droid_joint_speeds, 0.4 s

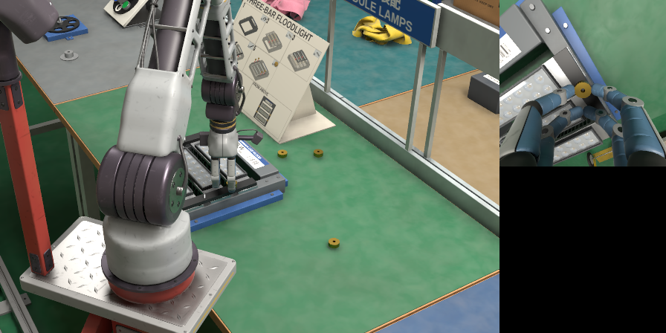R joints -8 39 125 0 17 164, 678 59 76, -1 0 -100, -92 -40 1, 22, tips 18 -18 146, 18 20 147, -18 7 143, -18 -7 143. Torso joints 488. Base. Camera -666 -590 1128, 76 33 -56, 40 -92 0

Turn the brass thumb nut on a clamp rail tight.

[0.05, -0.04, 0.08, -0.04, -0.05, -2.01, 0.75, 0.000, -0.018, 0.001, 0.000, 0.014, 0.000, 0.000, 0.025, 0.006, 0.000, -0.027, 0.006, 0.000, 0.000, 0.000, 0.000]
